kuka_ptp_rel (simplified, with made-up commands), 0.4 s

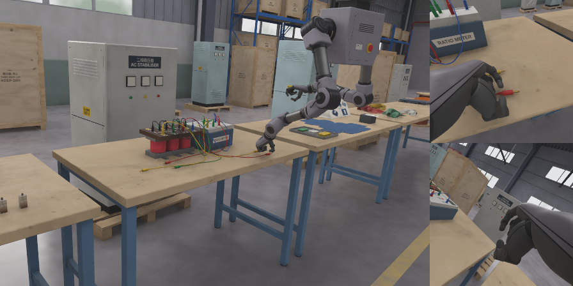R joints -3 13 113 63 -51 -45, 510 -171 284, 42 43 -80, 61 51 60, 10, tips 15 29 108, 22 64 110, 5 43 75, -11 40 66, -27 38 59. L joints -33 7 99 34 -31 7, 244 234 25, 2 -49 -87, -96 -24 11, 10, tips 15 -29 109, 22 -64 110, 5 -44 74, -11 -40 66, -27 -37 60. Torso joints 710. Base. Camera -1100 1572 552, 79 -56 -26, -57 -82 7

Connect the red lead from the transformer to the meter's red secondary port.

R: PTP_REL {A1 -0.07, A2 -0.06, A3 0.04, A4 -0.04, A5 0.00, A6 -0.01}
R: GRIP(9.9)
L: PTP_REL {A1 4.18, A2 -1.55, A3 -6.57, A4 1.28, A5 1.89, A6 -2.93}
L: GRIP(10.2)
